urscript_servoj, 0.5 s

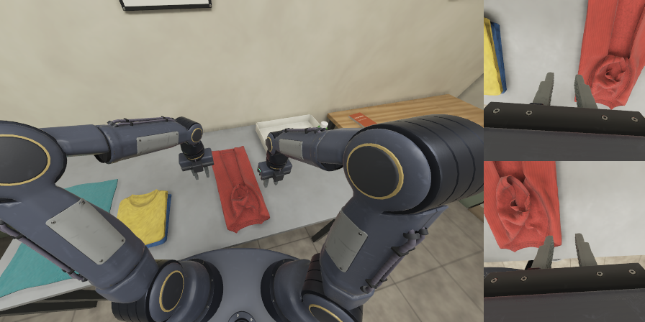R joints -53 29 -42 111 0 52 -1, 398 -115 156, 0 0 -100, 27 -96 0, 32. L joints -3 21 14 106 -27 63 47, 417 159 181, 0 0 -100, 26 -96 0, 31. Torso joints 498. Base. Head 0 50. Camera 49 0 708, 64 0 -77, 0 -100 0
servoj([-0.9300, 0.5108, -0.7291, 1.9304, -0.0064, 0.9064, -0.0182]) # right
rq_move(180) # right
servoj([-0.0515, 0.3614, 0.2515, 1.8544, -0.4763, 1.0927, 0.8149]) # left
rq_move(182) # left
set_torso([0.498])
set_base([0.000, 0.000, 0.0000])
set_head([0.0011, 0.8722])

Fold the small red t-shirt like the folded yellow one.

servoj([-0.9757, 0.7199, -0.6058, 1.8893, 0.1015, 0.7917, 0.1112]) # right
set_base([0.000, 0.000, -0.0002])
set_head([0.0024, 0.8696])
